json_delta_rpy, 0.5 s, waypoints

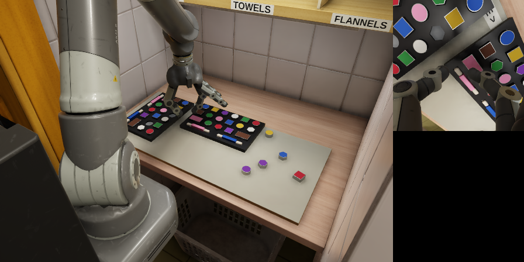R 516 145 77, 1 0 -100, 77 -64 0, 31, tips 0 -28 176, 30 124 157, 0 26 179, -30 125 157. Camera -145 -361 647, 64 45 -63, 55 -83 -4

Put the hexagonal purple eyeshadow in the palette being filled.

{"arm": {"position": {"x": -21.4, "y": -122.5, "z": -0.4}, "rotation": {"roll": -0.6, "pitch": 0.1, "yaw": 2.4}, "thumb": {"thumb_x": 0.0, "thumb_y": 0.2, "thumb_z": 0.0}, "index": {"index_x": 0.0, "index_y": -0.5, "index_z": 0.5}, "middle": {"middle_x": 0.0, "middle_y": -0.2, "middle_z": 0.1}, "ring": {"ring_x": 0.0, "ring_y": 0.1, "ring_z": 0.0}}}
